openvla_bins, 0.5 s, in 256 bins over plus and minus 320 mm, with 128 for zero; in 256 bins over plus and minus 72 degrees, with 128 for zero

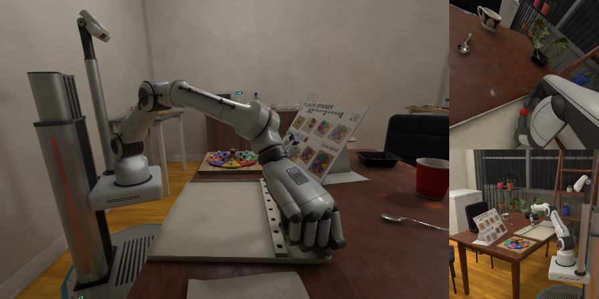R 174 210 466, 4 96 27, 53 21 -82, 12, tips 24 42 154, 25 90 157, 9 62 105, -14 57 94, -30 55 85. Base. Camera 336, -4 -96 -26

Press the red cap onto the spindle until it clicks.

128 128 128 128 128 128 13 128 127 128 128 127 128 128 128 128 128 128 128 128 128 128 128 128 128
